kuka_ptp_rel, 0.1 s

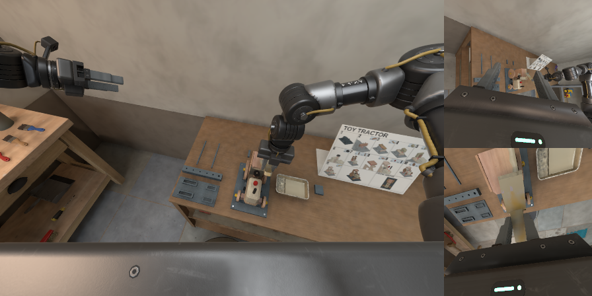R joints 94 27 -113 118 -68 -2 15, 421 -178 1069, -7 4 -100, -26 -96 -2, 25. L joints 91 73 -79 108 -42 24 -54, 557 316 1334, 44 -75 -50, -43 -66 61, 70. Torso joints 937. Base. Head 0 55. Camera 123 0 1623, 57 0 -82, 0 -100 0

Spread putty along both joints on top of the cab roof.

R: PTP_REL {A1 -0.01, A2 0.04, A3 0.00, A4 -0.03, A5 0.01, A6 0.01, A7 -0.07}
R: GRIP(13.4)
